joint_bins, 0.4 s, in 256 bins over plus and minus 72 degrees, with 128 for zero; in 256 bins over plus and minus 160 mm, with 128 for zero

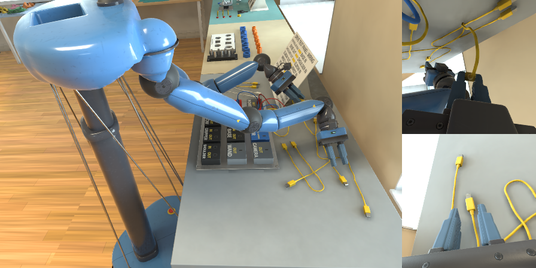R joints 6 45 47 -50 -99 -76, 628 -441 55, -22 -74 -64, -92 37 -11, 30. L joints -22 37 79 33 -72 118, 676 -151 168, 38 -71 -59, 92 21 34, 15. Torso joints 617. Base. Camera -96 -950 807, 29 75 -60, 90 -42 -9

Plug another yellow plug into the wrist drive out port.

126 128 124 123 131 117 81 128 128 128 128 128 128 0 128 128 128 128
